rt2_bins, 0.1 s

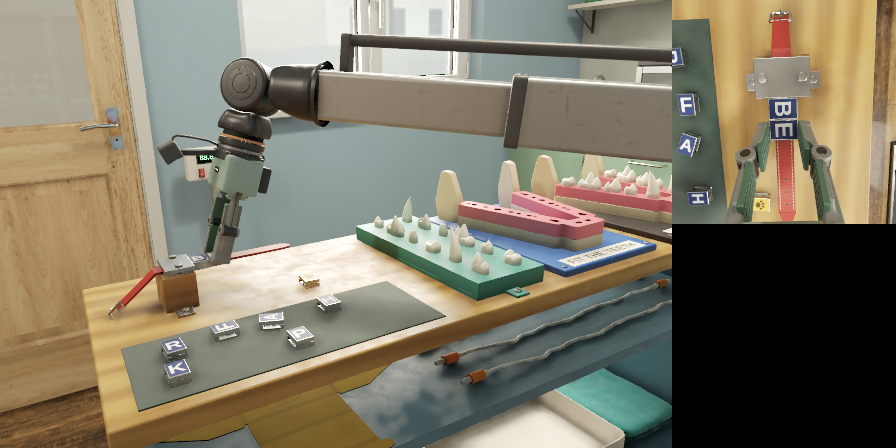R 682 -637 67, 32 -1 -95, -2 -100 0, 29. Base. Camera 870 63 306, -46 -84 -28, -87 49 -4

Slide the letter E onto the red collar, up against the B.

0 128 128 128 128 128 128 137 128 128 128
